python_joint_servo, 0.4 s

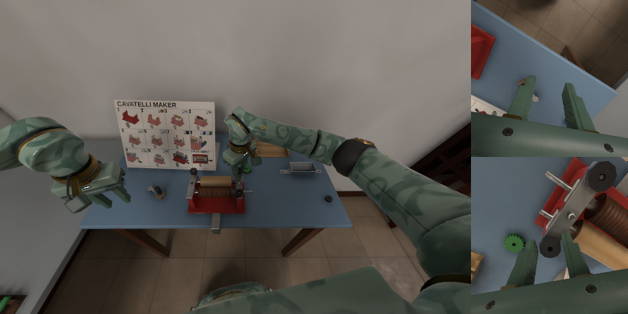R joints 70 23 -72 92 -155 120 168, 488 -97 124, 0 -1 -100, -57 82 0, 32. L joints 121 57 -125 124 -111 83 -134, 397 261 197, 1 -1 -100, -14 99 -1, 36. Torso joints 336. Base. Camera 144 -14 590, 66 -13 -74, -19 -98 0
right.servo_j([1.230, 0.407, -1.259, 1.598, -2.707, 2.093, 2.925])
right.gripper.move(0.032)
left.servo_j([2.117, 0.999, -2.181, 2.165, -1.936, 1.457, -2.334])
left.gripper.move(0.036)
torso.move(0.336)
base.move(0.000, 0.000, 0.000)

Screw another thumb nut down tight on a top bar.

right.servo_j([1.349, 0.436, -1.425, 1.599, -2.509, 1.926, 2.138])
right.gripper.move(0.039)
